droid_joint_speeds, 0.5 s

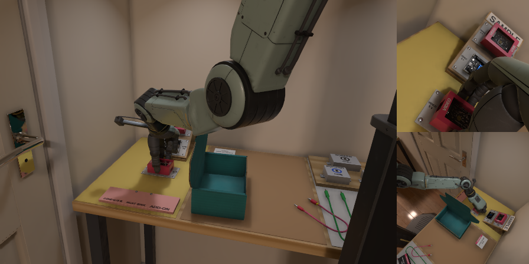R joints 57 14 64 -32 -55 59, 321 -515 31, 0 -1 -100, -23 -97 0, 46, tips 20 23 148, 31 89 150, 8 89 150, -14 52 67. Torso joints 836. Base. Camera 241 318 472, -4 -93 -37, -100 3 4

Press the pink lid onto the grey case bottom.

[0.00, 0.03, -0.11, -0.03, 0.07, 0.05, 0.73, 0.000, 0.000, 0.000, 0.000, 0.000, 0.000, 0.000, 0.000, 0.000, 0.000, 0.000, 0.000, -0.001, 0.000, 0.000, 0.000]
